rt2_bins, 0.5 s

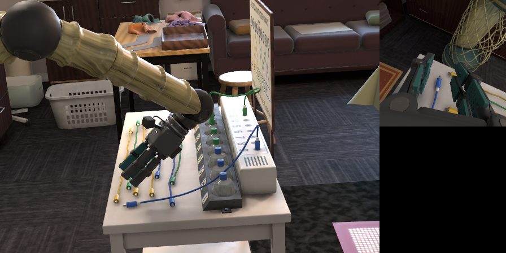R 610 -431 900, -75 10 -65, 13 99 0, 44. Base. Camera 303 -1841 1515, 30 90 -33, 94 -33 -6

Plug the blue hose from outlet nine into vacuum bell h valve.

0 129 127 121 130 131 128 156 128 128 128
